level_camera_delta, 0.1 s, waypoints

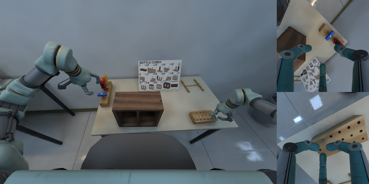R 574 634 313, 0 100 -1, -59 1 81, 20, tips 0 -18 132, 15 9 132, -16 10 132. L -277 386 380, -1 95 32, -96 -10 28, 64, tips 0 40 146, 34 -20 146, -35 -20 147. Base. Head 0 49. Camera 730, 0 75 66, 100 0 0

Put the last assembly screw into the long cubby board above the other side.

R504516500501500500501t500499500i500501500m500500500 L499500500500500500501t500499501i500501500m500500500 B501501500 E504499
